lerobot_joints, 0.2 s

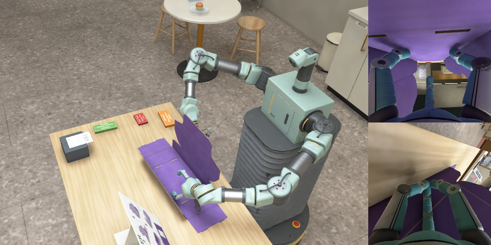R joints 110 33 -135 106 -21 18 110, 507 -35 858, 11 74 -66, 27 62 74, 2, tips 0 -9 147, 8 4 147, -9 -2 149. L joints 78 27 -85 59 -68 70 27, 635 49 836, 4 -79 -61, 87 33 -37, 85, tips 0 53 146, 43 -27 146, -42 -24 146. Torso joints 257. Base. Camera 1122 950 2127, -35 -66 -67, -90 44 4
{"right_j1.pos": 110.5, "right_j2.pos": 33.4, "right_j3.pos": -134.7, "right_j4.pos": 105.7, "right_j5.pos": -21.4, "right_j6.pos": 18.4, "right_j7.pos": 109.9, "right_grip.pos": 2, "right_thumb_x.pos": 0.0, "right_thumb_y.pos": -9.2, "right_thumb_z.pos": 147.1, "right_index_x.pos": 7.5, "right_index_y.pos": 4.3, "right_index_z.pos": 147.1, "right_middle_x.pos": -9.4, "right_middle_y.pos": -2.2, "right_middle_z.pos": 148.6, "left_j1.pos": 78.4, "left_j2.pos": 27.0, "left_j3.pos": -85.4, "left_j4.pos": 58.9, "left_j5.pos": -68.5, "left_j6.pos": 69.5, "left_j7.pos": 26.8, "left_grip.pos": 60, "left_thumb_x.pos": 0.0, "left_thumb_y.pos": 52.8, "left_thumb_z.pos": 146.2, "left_index_x.pos": 43.5, "left_index_y.pos": -27.1, "left_index_z.pos": 146.4, "left_middle_x.pos": -41.7, "left_middle_y.pos": -23.8, "left_middle_z.pos": 146.2, "t1.pos": 256.6, "forward.pos": 0.0, "left.pos": 0.0, "turn_left.pos": 0.0}

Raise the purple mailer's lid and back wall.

{"right_j1.pos": 105.8, "right_j2.pos": 45.4, "right_j3.pos": -131.8, "right_j4.pos": 114.8, "right_j5.pos": -25.2, "right_j6.pos": 11.9, "right_j7.pos": 102.2, "right_grip.pos": 0, "right_thumb_x.pos": 0.0, "right_thumb_y.pos": -7.4, "right_thumb_z.pos": 146.2, "right_index_x.pos": 6.8, "right_index_y.pos": 3.9, "right_index_z.pos": 146.3, "right_middle_x.pos": 2.0, "right_middle_y.pos": 10.3, "right_middle_z.pos": 144.4, "left_j1.pos": 77.6, "left_j2.pos": 26.6, "left_j3.pos": -85.9, "left_j4.pos": 57.8, "left_j5.pos": -68.6, "left_j6.pos": 70.2, "left_j7.pos": 26.6, "left_grip.pos": 59, "left_thumb_x.pos": 0.0, "left_thumb_y.pos": 51.6, "left_thumb_z.pos": 147.3, "left_index_x.pos": 44.3, "left_index_y.pos": -23.0, "left_index_z.pos": 146.5, "left_middle_x.pos": -42.1, "left_middle_y.pos": -23.9, "left_middle_z.pos": 146.2, "t1.pos": 256.2, "forward.pos": -0.2, "left.pos": 0.0, "turn_left.pos": 0.0}
